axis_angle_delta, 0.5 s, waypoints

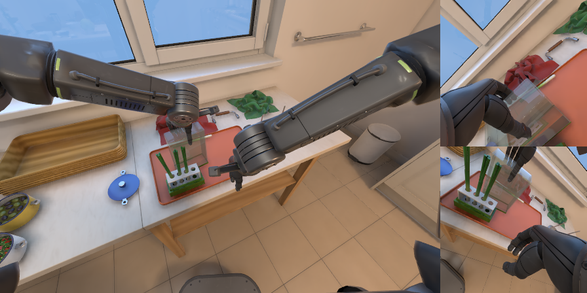R 362 -60 136, -25 -3 -97, 96 9 -25, 20, tips 13 23 104, 20 56 105, 5 56 105, -8 34 55, -18 33 50. L 535 93 165, 0 0 -100, -90 -43 0, 53, tips 14 -3 106, 18 -69 106, 3 -69 105, -10 -68 103, -23 -68 92. Base. Head -3 47. Camera 134 -4 533, 68 -3 -73, -5 -100 0

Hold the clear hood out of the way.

right position: -0.1 0.0 0.0; gripper: 2.0; thumb: 0.0 0.0 0.0; index: 0.0 -0.1 0.0; middle: 0.0 0.0 0.0; ring: 0.0 0.0 0.0; little: 0.0 0.0 -0.1
left position: -1.9 3.1 4.0; rotation: 0.90 -0.43 0.03 6.4; gripper: 3.8; thumb: -0.1 -1.0 0.0; index: 0.0 1.0 -0.1; middle: 0.0 0.4 -0.1; ring: 0.0 0.4 -0.1; little: 0.0 0.3 0.0
base: 0.0 0.0 0.0
